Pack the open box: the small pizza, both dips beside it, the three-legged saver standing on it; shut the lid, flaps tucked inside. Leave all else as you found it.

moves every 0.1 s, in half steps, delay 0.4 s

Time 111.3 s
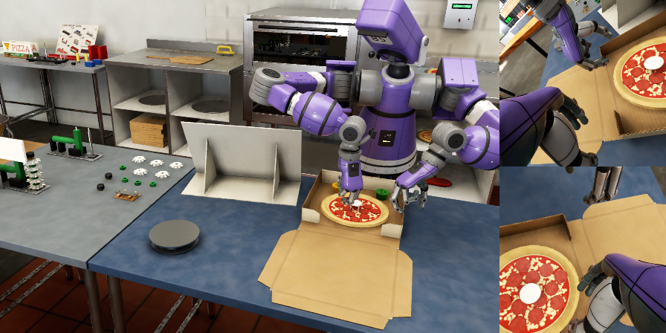C524 R578655559481579558528561426044t515517624i523576626m506577625r490540566e513578580 L617651526512599490599488504045t515483624i524423625m506423625r490460566e704618543

R577510481476454473500e516526479 L505538425493528533500
R574512480479454472500e515530483 L504546429496526532500
R574514478479456470500e515534483 L504556429496526532500
R565512480482462473500 L503556435497524528500
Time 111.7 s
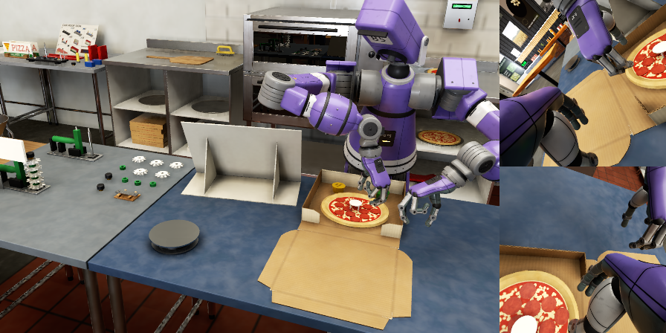C524 R596656554477592531561538430044t515517624i523576626m506577625r490540566e520578572 L617654510485597483598512484045t515483624i524423625m506423625r490460566e709621548

R554512483488468476500 L502554445498520524500
R545510485491470479500 L502548453497516520500
R523508490495484488500 L500530475497508510500
R507504496497496495500 L500508492499502502500
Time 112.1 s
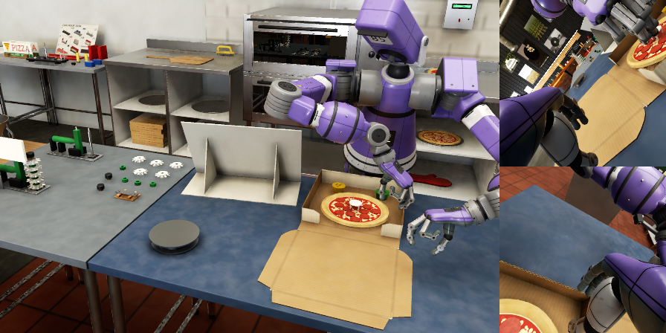C524 R613658549490599510586513452044t515517624i523576626m506577625r490540566e525584567 L617664494458590486587535465045t515483624i524423625m506423625r490460566e702629548

hold
hold
hold
Li499499500m499498500
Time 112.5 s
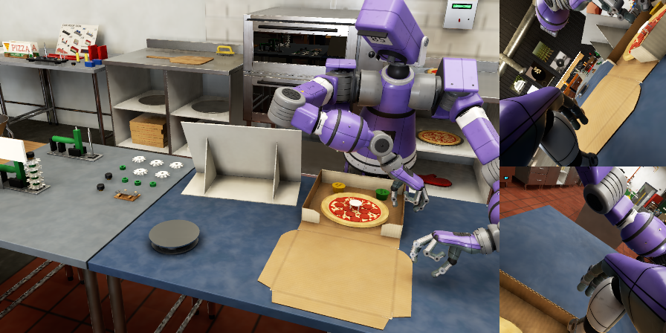C524 R621660546500600504594501467044t515517624i523576626m506577625r490540566e528589564 L616671487446584490578545457045t515483624i524423625m506423625r490460566e688631544

Lt500495500i499495500m499496501
Lt500493500m499496501
Lt500493500i499495500m499496501
Lt500493500i499495500m499496501
Lt501493500i499495500m500496501
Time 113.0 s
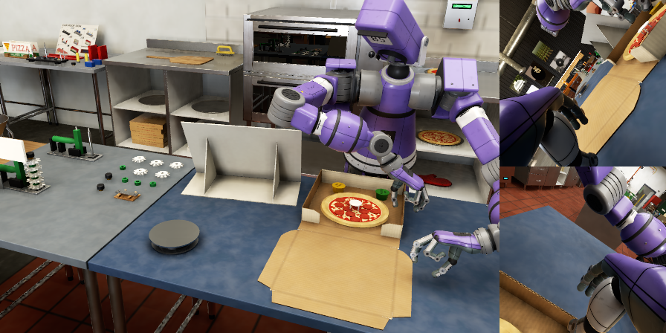C524 R621660546501600503594500467044t515517624i523576626m506577625r490540566e527589565 L616671486447584490578545457046t515483624i523422625m505422625r490460566e687631543

Lt501493500i499495500m500496501
Lt501493499i499495500m500495500
Lt501492499i499495500
Lt501492498i500496499m500495500
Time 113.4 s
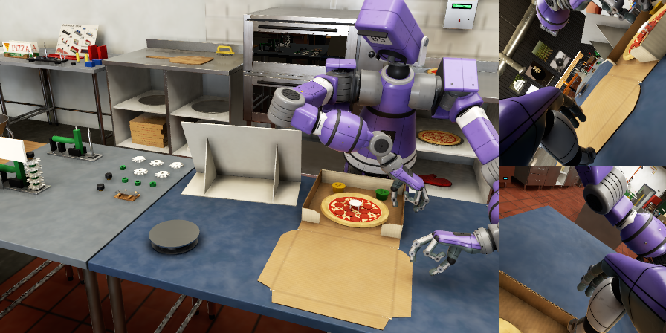C524 R621660546501600503594500467044t515517624i523576626m506577625r490540566e527589565 L616671486447584490578545457043t515474624i522415625m504417627r490460566e687631543

Lt501493498i500496499m500495500
Lt501493498i500496499m500495500
Lt501494499i500498500m500495500
R500504500 L500502500t501495499i500499500m500495500
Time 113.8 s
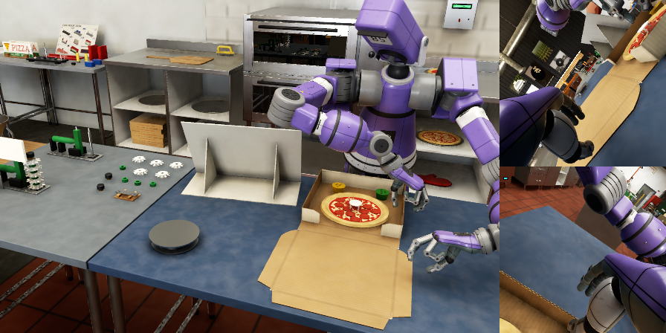C524 R621660546501600503594500467044t515517624i523576626m506577625r490540566e527589565 L616671486447584490578545457040t517465623i521409625m504411627r490460566e687631543

R499520502 L499512502t501494499i500499500m500495500
R499536502 L499524502t501494498m500495499
R500544500 L498528499t501494498m500495499
R500546500 L498528499i500499500m500495499
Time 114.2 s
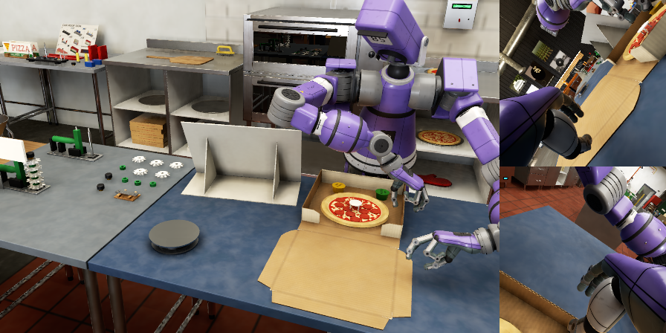C524 R621660546501600503594500467044t515517624i523576626m506577625r490540566e527589565 L616671486447584490578545457037t518457621i521405624m504405627r490460566e687631543

R500544500 L500530500m500495499
R499540502 L499526502m500495499
R499526502 L499516502t500499500i500499500m500495499
L500506500m500495499
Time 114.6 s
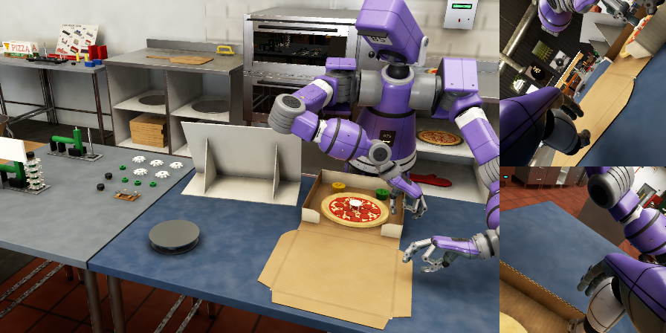C524 R621668546501600503594500467044t515517624i523576626m506577625r490540566e528594565 L616676486447584490578545457034t519450619i521404624m504398626r490460566e685632544

Lm500495499
Li500499500
Rt500503500i500496500m500498501 Lt500501501i500497500m500496500
Rt500505500i500494500m500496501 Lm500497500
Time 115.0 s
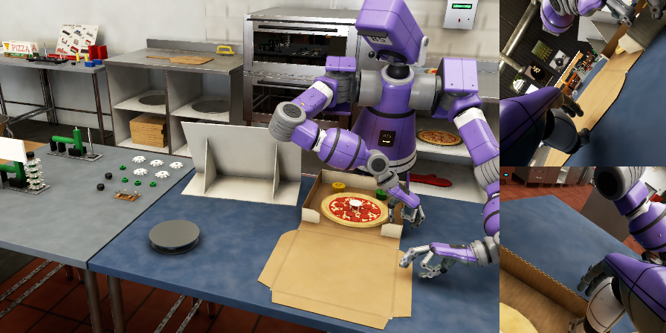C524 R621675547501600503594500467044t515517624i523576626m506577625r490540566e529600565 L616681487447584490578545457036t520448619i521403624m504392625r490460566e683633544

Rt500505500i500494500m500495500 Lt500501501i500497500
Rt500504500i500494500m500494500 Li500497500
Rt500504500i500494500m500494500 Li500497500
Rt500504500i500494500m500495500 Li500496499
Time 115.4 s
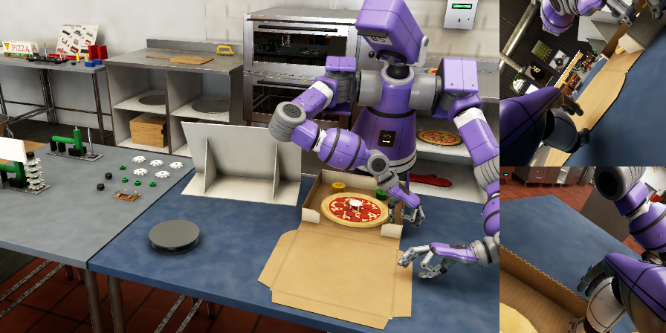C524 R621675547501600503594500467041t515518624i523574626m506576625r490540566e529600565 L616681487447584490578545457040t519448620i521401624m504386624r490460566e683633544

Rt500504500i500494500m500494500 Li500495499
Rt500504500i500494500m500494500
Rt500505500i500494500m500494500 Li501495499
Rt500505500i500493500m500494500 Li501495498
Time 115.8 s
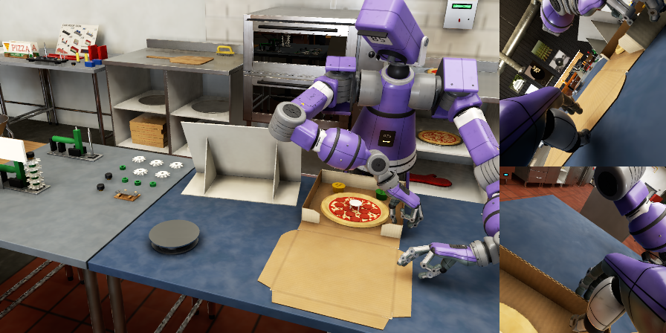C524 R621675547501600503594500467028t515524624i523566626m506568626r490540566e529600565 L616681487447584490578545457044t519449620i521396624m504386624r490460566e683633544

Rt500505500i500493500m500494500
Rt500505500i500493500m500494500
Rt500505500i500495499m500494499
Rt500505500i500497499m500494500
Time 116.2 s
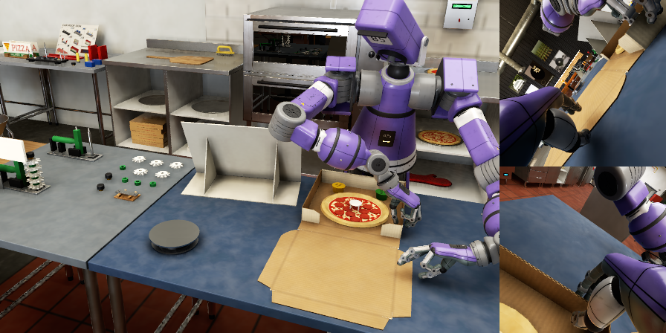C524 R621675547501600503594500467015t515529624i524559626m506561626r490540566e529600565 L616681487447584490578545457046t519449620i522391623m504386624r490460566e683633544

R500498500t500505500m500496500
R498488499t500505500m500500499e501484498 L498500501
R498476499t501509497i498494498m500495497
R500470500t502518493i497489496m499490495r500500497 L498500501
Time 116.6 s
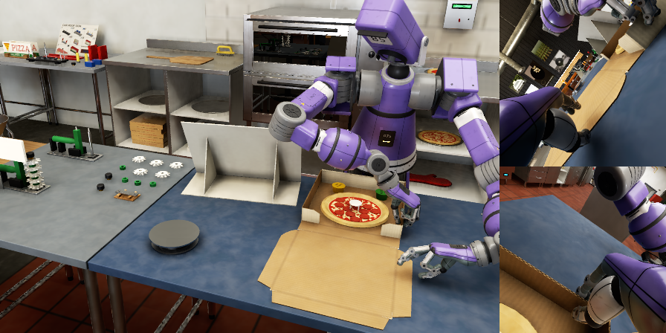C524 R621675547501600503594500467003t515535625i524553626m506553625r490540566e529600565 L616681487447584490578545457048t519449620i522387621m504386624r490460566e683633544

R500470500t503525489i496485494m499487493 L495500503
R500478500t503525488r500500497 L484500506
R502490501t503526488m498488493r500500497 L473500509
Rm497488494 L466500512
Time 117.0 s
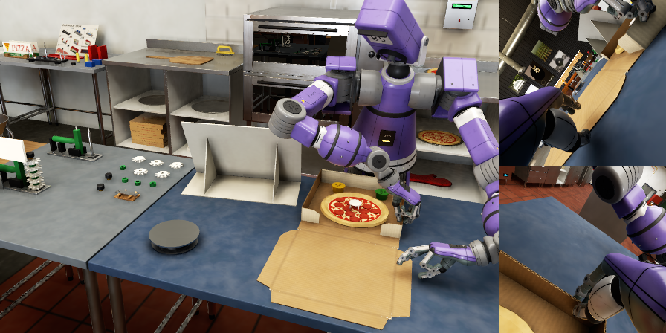C524 R621672547501600503594500467000t515538625i524552626m506552625r490540566e529598565 L616681487447584490578545457048t519449620i522387621m504386624r490460566e682632544

R500500500r500500497 L468498510498502501500
R500508500 L483488508492502506500t499500499
R500518500m500490494r500501497 L496478507484502512500t499502500
R502524501 L503482505479504515500t498502500
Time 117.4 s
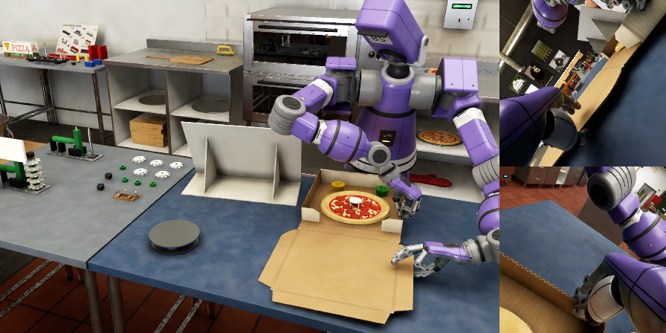C524 R621668547501600503594500466000t516538624i525550626m508550625r490540561e528595565 L611681488447584490578545457049t519450620i522387621m504386624r490460566e682633544

R500526500 L503488503478504519500t499501499
R498520499m503490494r500501499 L501494502484506523500t499498499
R499514502 L501496502492510523500t500494497
Lt501490496
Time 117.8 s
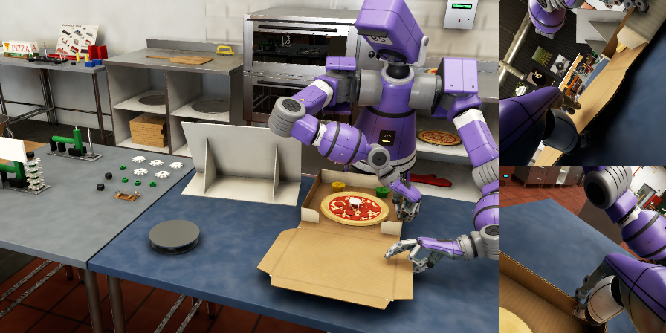C524 R621671547501600503594500467000t515537624i525549625m502549625r490541558e528597565 L608678490442580484575545452052t518452621i522387621m504385624r490460566e683636546

R498514501r500501499 L498500499499502504500t502487495
Lt502487494
Lt502490495
Lt501496497
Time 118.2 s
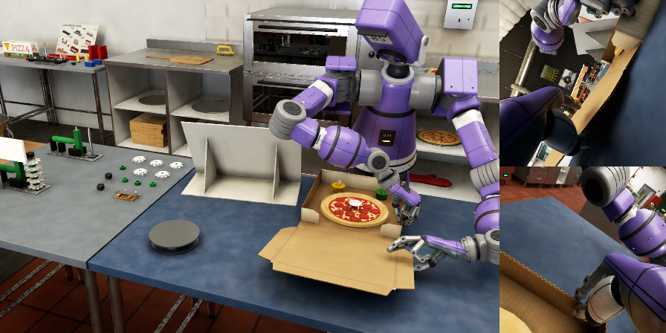C524 R621673546502600503594499467000t515537624i525549625m502549624r490542557e529599565 L608676490429568480565551443051t518452620i522387621m504385624r490460566e683638548

Lt500502500
R500498500500500500500t503527488i495487494 Lt499508502
Lt499509502
Lt498509502
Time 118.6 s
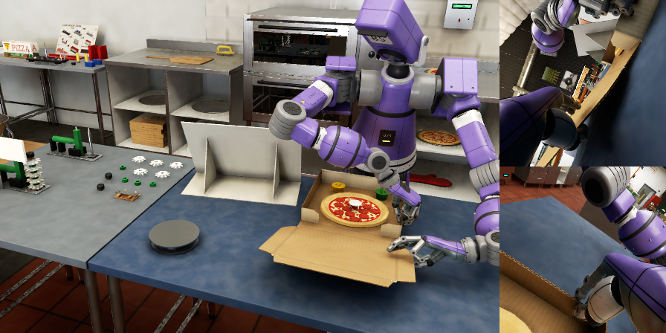C524 R621673546502600503594499467000t515537624i525549625m502549624r490543556e529599565 L608676490429567480564551443040t520441616i522387621m504385624r490460566e682638548

Lt499504500
Rt502527488i494486494m503489494 Lt499497499
R500498500 Lt500489497
Lt500488497
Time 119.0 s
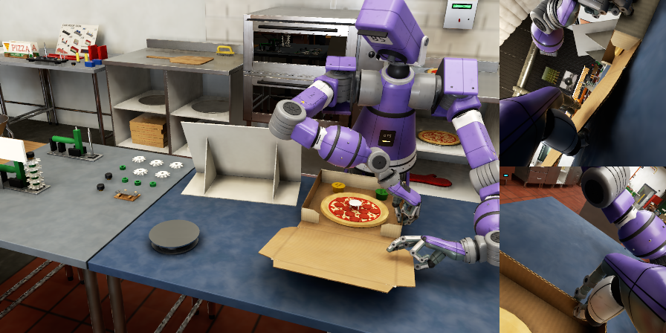C524 R621673546501600503594500467000t515537624i525549625m502549624r490543556e529599565 L608676490429568480564551443049t519450618i522387621m504385624r490460566e682638548

Ri497487494m500491495 Lt500489498
Lt501490497
R500502500t501517494i497492497m500495498 Lt501493498
Rt499504499i497499500m501500500 Lt501498499
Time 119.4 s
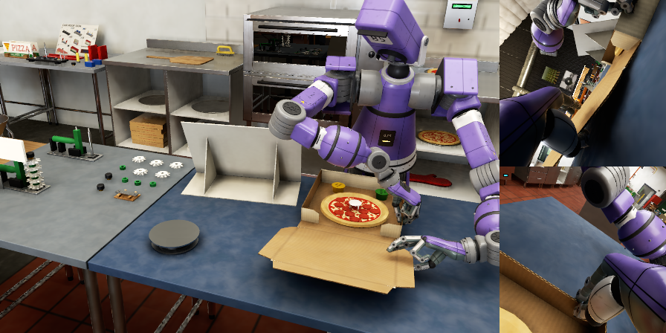C524 R621673546501600503594500467000t514537624i522549625m505549625r490543556e529599565 L608676490429568480564551443048t518449618i522387621m504385624r490460566e682638548

R500500500t499500500i498502501m500501500 Lt500506501
Rt500499500m500502500 Lt500509503
Rt500499499i498502500m500502499 Lt499509502
Rt500498499i499503500m500503499 Lt498509502
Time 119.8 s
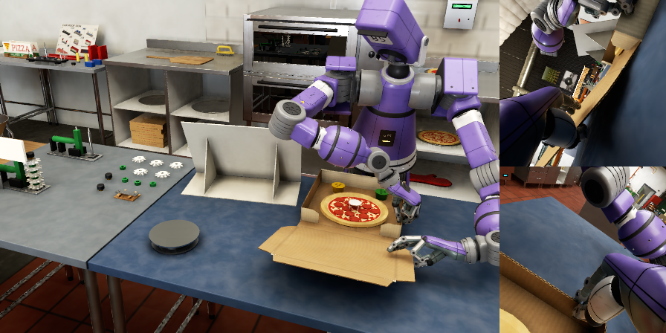C524 R621673546502600503594499466000t515536625i523548625m505549625r490543556e529599565 L608676490429567480564551443040t519441617i522387621m504385624r490460566e682638548

Rt500494499i499511499m500509500r500499503 Lt498507501
Rt500490500i501516500m500514501r500499505 Lt499501499
Rt500493500m500512501r500499505 Lt500492497
Rt500498500i502507500r500499505 Lt501489496
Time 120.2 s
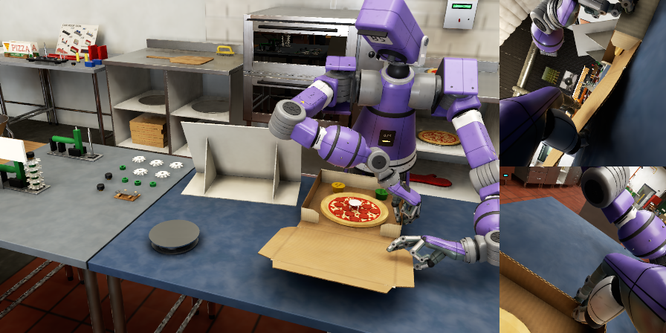C524 R621673546501600503594499467002t515534624i522551626m506551624r490543556e529599565 L608676490429567480564551443050t519451620i522387621m504385624r490460566e682638548

Rm501502500r500499505
Ri501500500m501501500r500499504
R500492500 Lt500496498
R498474501502502501500
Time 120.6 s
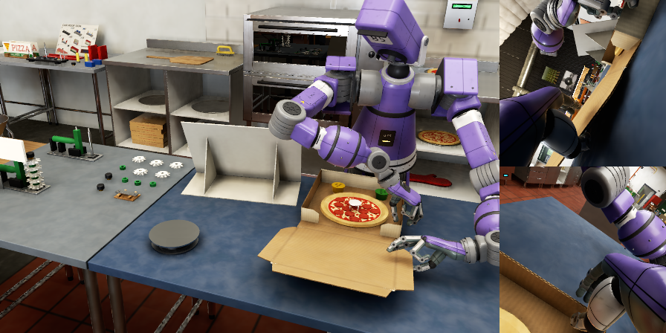C524 R621673546501600503594499467026t515525624i522566625m506565625r490542561e529599565 L608676490429568480564551443052t518453619i522387621m504385624r490460566e682638548

R492454498502506501500
R484436490502510501500
R473422478502518501500
R457418468504530501500e468442527
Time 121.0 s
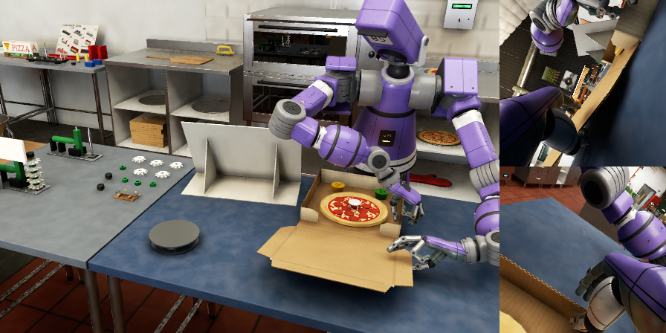C524 R621671546502600503594500466026t515526624i524567625m507567625r490540566e528598565 L608676490429568480564551443047t519448618i522387621m504385624r490460566e682638548

R443416456503540503500
R435416450503546503500
R430418444506552502500
R427424446506554502500
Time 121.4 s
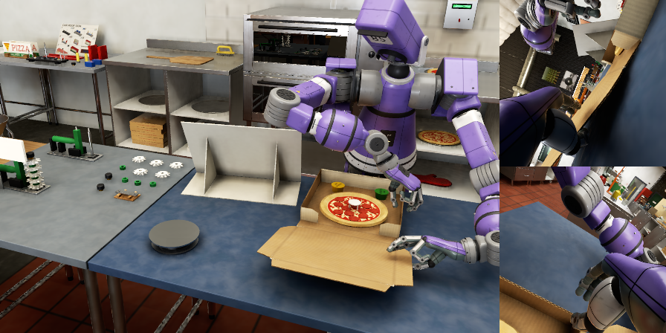C524 R617657543502600504590500456026t515526624i524567625m507567625r490540566e524590567 L608676490429567480564551443047t518448618i522387621m504385624r490460566e682638548

R426432450506554502500e481458534
R427444454506554502500
R428454458506556502500
R429462465504558501500
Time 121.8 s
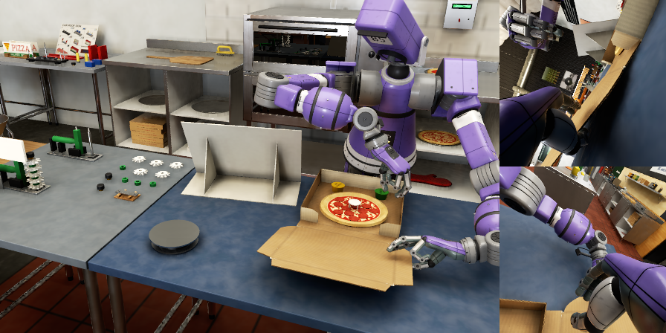C524 R602638532503600507568504427026t515526624i524567625m507567625r490540566e517579576 L608676490429567480564551443047t518448618i522387621m504385624r490460566e682639548

R428468467504558499500
R429474471504558499500
R431482473504558499500e496482514
R433490478505558497500
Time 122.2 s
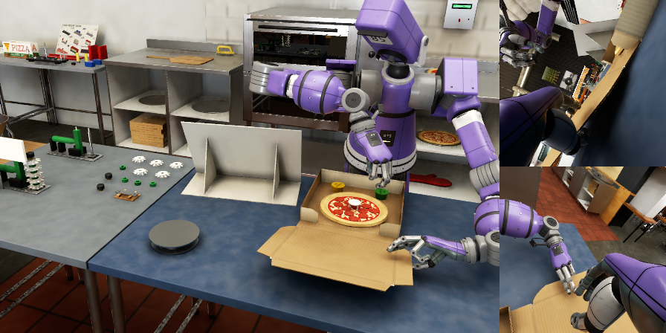C524 R586627522506599510532508405026t515526624i524567625m507567625r490540566e513572582 L608676490429567480564551443047t518447617i522387621m504385624r490460566e682638548

R434496483505558497500
R435504487505558497500
R436510491503560497500
R438518494503558497500
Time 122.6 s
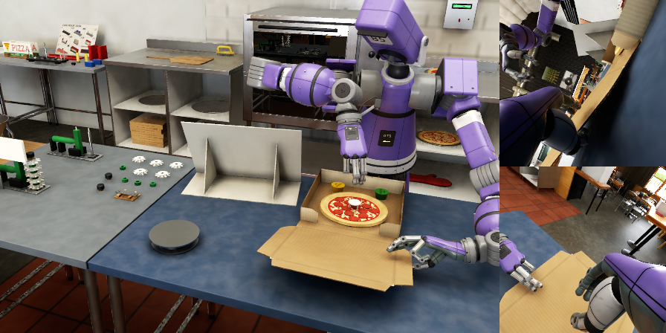C524 R572622516511599510493511401026t515526624i524567625m507567625r490540566e511569586 L608676490429568480564551443047t518447617i522387621m504385624r490460566e682638548

R439526496503558497500e497502503
R442534501501558496500
R443538506499558496500
R444548510501558496500
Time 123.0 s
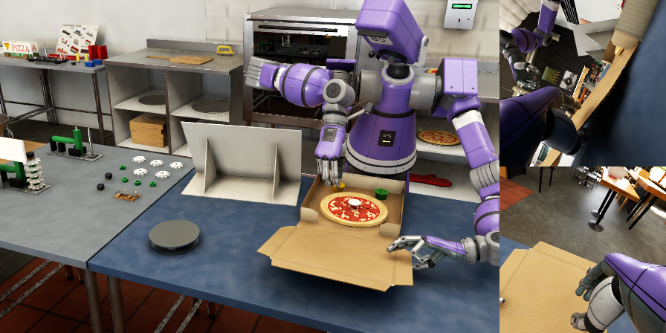C524 R557623513519598505446515417026t515526624i524567625m507567625r490540566e510569588 L608676490429568480564551443047t518447617i522387621m504385624r490460566e682638548

R446558517501558496500
R449566522499558496500e493526504
R452578527497558495500e492528506
R452592533497560495500e492534506
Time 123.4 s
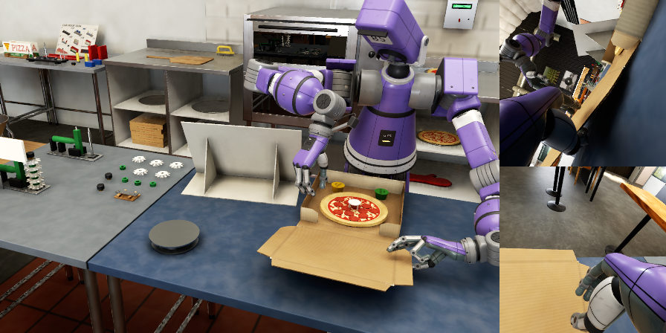C524 R544630513524597497416519449026t515526624i524567625m507567625r490540566e509572589 L608676490429568480564551443046t518447617i522387621m504385624r490460566e682638548

R455596536497558495500
R455600536497558495500
R462586533497550495500
R481544518499526498500
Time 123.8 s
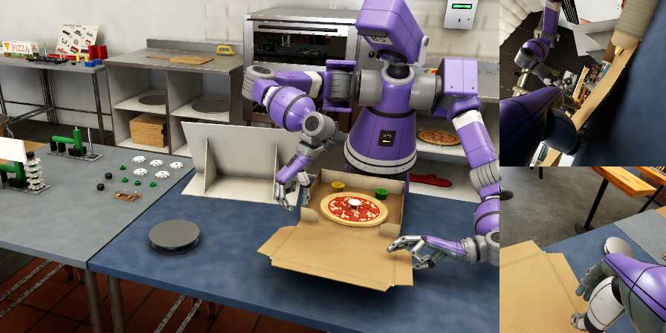C524 R532646517524596485403522490026t515526624i524567625m507567625r490540566e507578590 L608676490429568480564551443046t518447617i522387621m504385624r490460566e682638548

R495508503500506500500
R502500501
hold
R500500500t498486500i497507500m497507500
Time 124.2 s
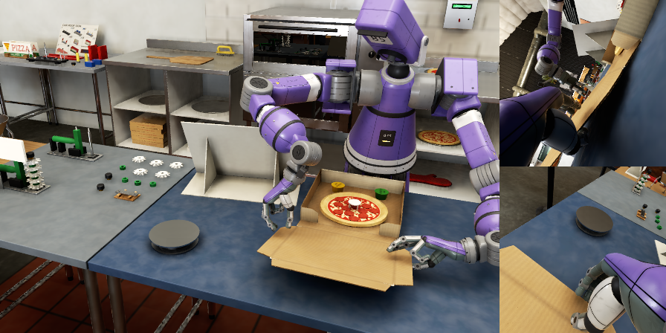C524 R523666524519595475407526527026t515526624i524567625m507567625r490540566e506587591 L608676490429568480564551443046t518447617i522387621m504385624r490460566e682638548

Rt497478501
Rt497481501i498507500m498507500
Rt497481499i500504500m500504500
Rt497481497
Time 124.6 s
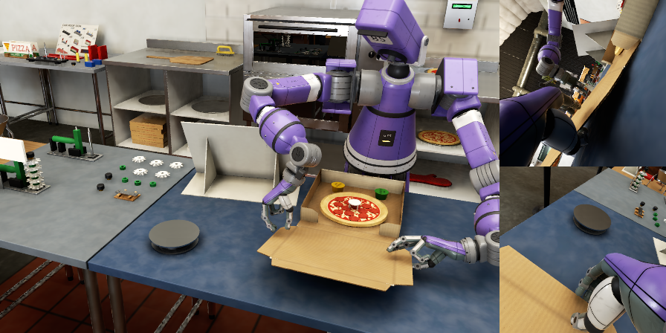C524 R523666524519595475408526528026t515526624i523567625m506567625r490540566e506588591 L608676490429568480564551443046t518447617i522387621m504385624r490460566e682638548

Rt497482496
Rt498485496
Rt498487495
Rt499489495
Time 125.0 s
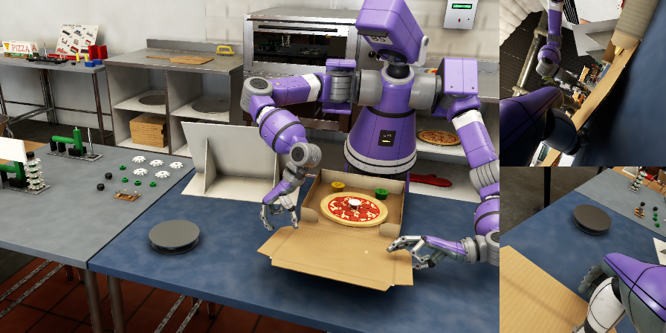C524 R523666524519595475408526528061t510500625i521576625m504576625r490540566e506588591 L608676490429568480564551443046t518447617i522387621m504385624r490460566e682638548

Rt499490495
Rt499493496
hold
hold
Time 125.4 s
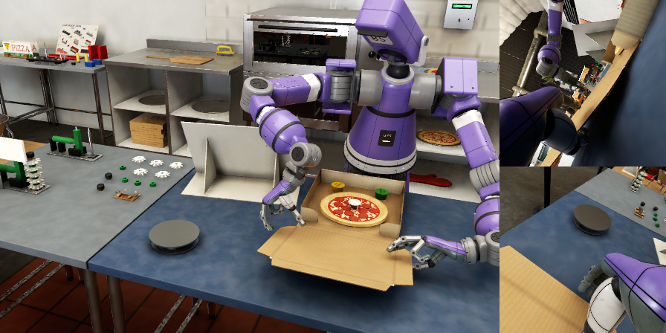C524 R523666524519595475408526528082t507480619i521576625m504576625r490540566e506588591 L608676490429568480564551443046t518447617i522387621m504385624r490460566e682638548

R494520498500502500500
R491540496t500498499e505512489
R489550495e508514486
R489546495499502502500
R493528496
R498510499500500500500
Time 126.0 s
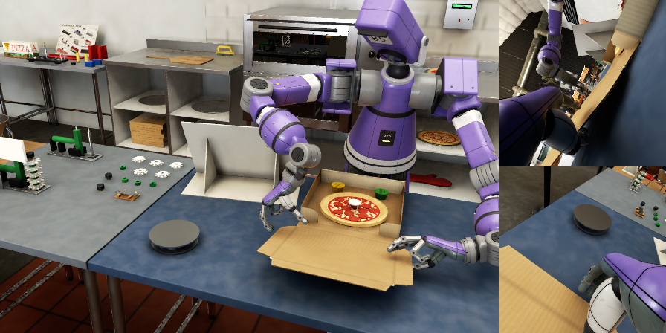C524 R523666524519595475408526528089t506472615i521576625m504576625r490540566e506588591 L608676490429568480564551443046t518447617i522387621m504385624r490460566e682638548

hold
hold
Ri500493500m500493500
Ri501495501m499495501
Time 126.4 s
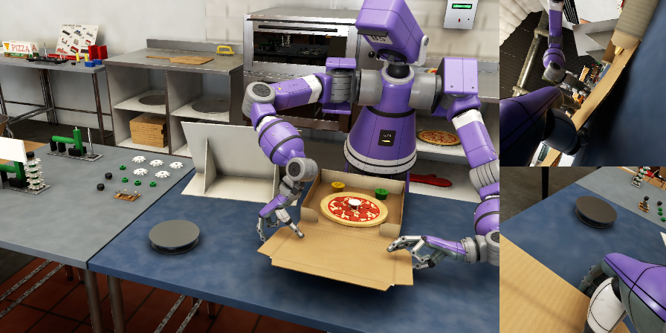C524 R521677523518595475408525530088t507473616i521576625m504576625r490540566e508591588 L608676490429568480564551443046t519447617i522387621m504385624r490460566e682638548

Ri501490498m499490497
Ri500489497m500490496
Ri500490497m501490496
Ri500493499m501492498
Ri500493499m500493498
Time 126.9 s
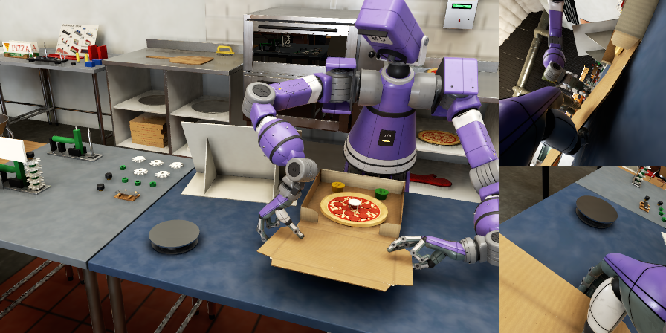C524 R521677523518595475408526529083t507473616i521571626m504571626r490540566e508591588 L608676490429568480564551443046t519447617i522387621m504385624r490460566e682638548

Ri499493498m500493498
Ri499492498m500493498
Ri499493498m500493498
Ri499493497m500493497
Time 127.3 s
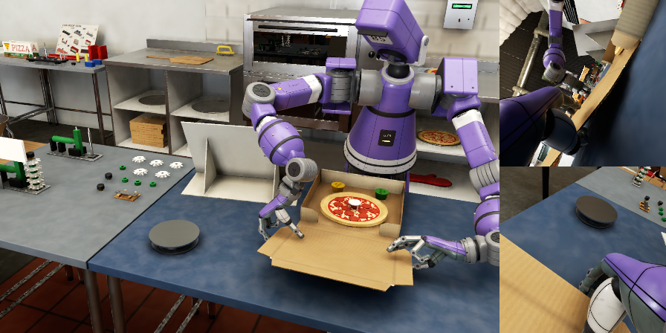C524 R521677523518595475408526529071t507473616i522559623m504560621r490540566e508591588 L608676490429568480564551443046t519447617i522387621m504385624r490460566e682638548

Ri499493497m501494497
Ri500494497 L500498500499500498500
Ri500492496 L498496501495494488500
Ri499492496 L493496502492486477500
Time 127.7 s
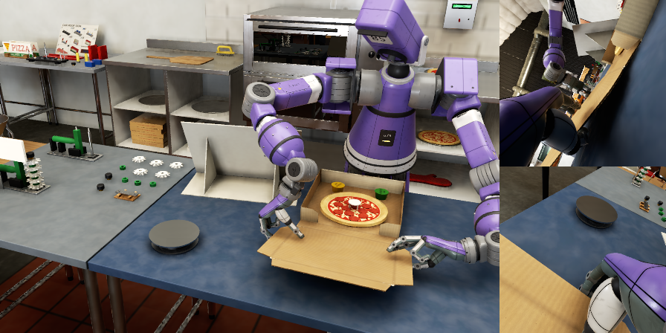C524 R521677523518595475408526529062t507473616i521550621m504550619r490540566e508591588 L608676490429568480564551443046t519447617i522387621m504385624r490460566e682638548

R500498500 L491494504491484473500
R498498499501500502500t500497498i499497500 L491494504491484473500
R500498500506502510500t500496497i500501501 L493494502495484474500
R502498499512504516500i501505502 L495494503497484472500
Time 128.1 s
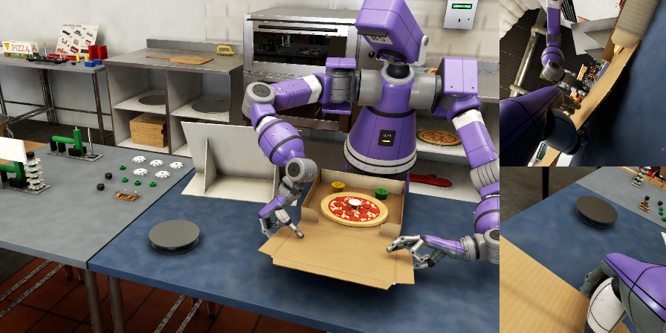C524 R521677523518595475408526529056t507473616i521543617m505545616r490540566e508591588 L608676490432570478567547443046t519446617i522387621m504385624r490460566e684638549

R505498497517504521500i501506502 L495496503497484470500i499502501
R505498497521502524500t500500501i500505500 L493500502500484469500i499504502
R505502495521502522500t495503501i499501499 L489502501502484468500i499506503m500502501
R506504493522502525500t490504500i498495497m499496498 L487504501503484466500m500504502
